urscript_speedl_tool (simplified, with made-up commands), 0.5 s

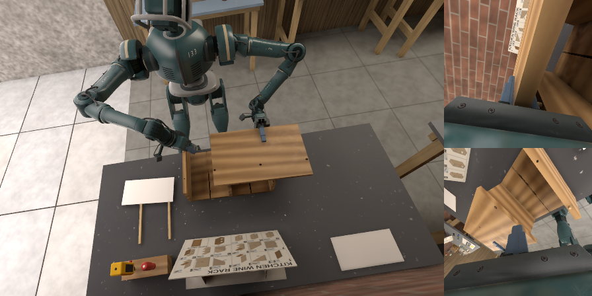R -194 840 452, 50 87 4, -78 43 44, 0. L 116 925 536, 8 0 -100, -1 100 -1, 16. Base. Camera 1105, -7 87 48, 100 8 0

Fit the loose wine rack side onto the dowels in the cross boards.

right: speedl(in_tool([0.000, 0.000, 0.000, 0.00, 0.00, 0.00]), a=5)
right: rq_move(255)
left: speedl(in_tool([0.000, 0.000, 0.000, 0.00, 0.00, 0.00]), a=5)
left: rq_move(255)
set_base([-0.005, -0.142, 0.000])
